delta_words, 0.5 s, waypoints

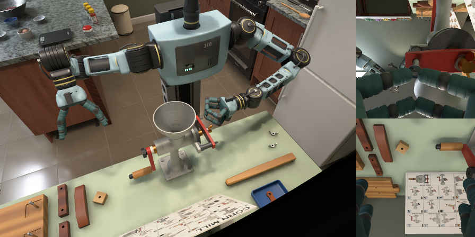R -330 540 444, 18 87 -46, 93 0 37, 112, tips 19 -66 131, 19 66 131, -19 66 131, -19 -66 131. L 65 644 572, -93 2 -36, 36 0 -93, 4, tips 19 10 109, 19 -11 110, -19 -7 108, -19 6 108. Base. Camera 832, -4 76 65, 100 5 0

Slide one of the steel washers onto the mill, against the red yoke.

R right 0 tipaway 0t500500500i500500500m500500500r500500500 L left 3 near 2 tipleft 1 close 4t500497498i500505497m500502499r500498499 B500500500
